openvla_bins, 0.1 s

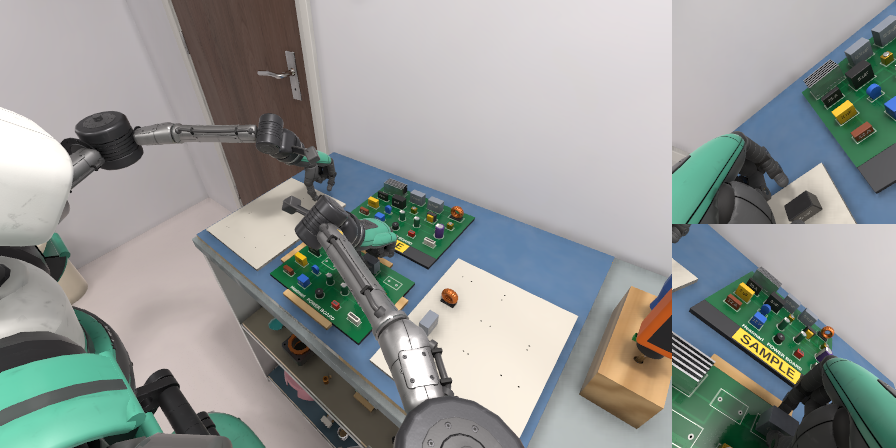R 68 74 679, 15 73 67, 68 -57 46, 4, tips 15 34 123, 15 62 125, 7 45 62, -10 43 56, -22 42 51. L -34 -83 853, 9 76 64, -68 52 -52, 21, tips 15 -21 124, 15 -72 125, 6 -43 74, -10 -40 66, -22 -39 60. Base. Camera 551, -10 -76 -64

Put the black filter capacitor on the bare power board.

128 128 128 129 128 128 0 128 128 128 128 128 128 128 128 128 128 128 128 128 128 128 128 128 128 128 128 128 57 128 128 128 128 128 128 128 128 128 128 128 128 128 128 128 128 128 128
